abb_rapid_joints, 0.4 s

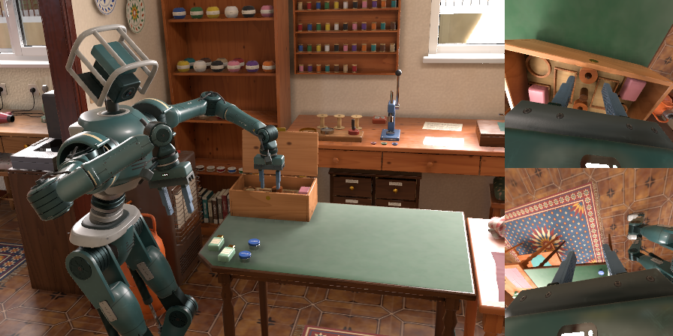R joints 105 76 -79 121 -80 102 -43, 377 -323 1132, 18 1 -98, -98 0 -18, 49. L joints 92 72 -108 99 -92 74 -63, 430 407 908, 1 0 -100, -100 1 -1, 51. Torso joints 427. Base. Camera 959 -1574 1740, -27 90 -35, 96 27 -5
T_ROB_R: MoveAbsJ [104.9,75.7,-78.8,121.4,-80.3,102.3,-43.2], vmax, fine, tool0;
T_ROB_R: g_MoveTo 49.5;
T_ROB_L: MoveAbsJ [92.3,72.4,-108.4,99.1,-92.3,73.6,-63.3], vmax, fine, tool0;
T_ROB_L: g_MoveTo 51.0;
Set_torso [426.5];
Set_base [0.0,0.0,0.0];

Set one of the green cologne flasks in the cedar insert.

T_ROB_L: MoveAbsJ [94.6,72.6,-105.7,111.8,-93.4,78.8,-50.9], vmax, fine, tool0;
T_ROB_L: g_MoveTo 55.0;
Set_base [0.0,0.1,0.0];
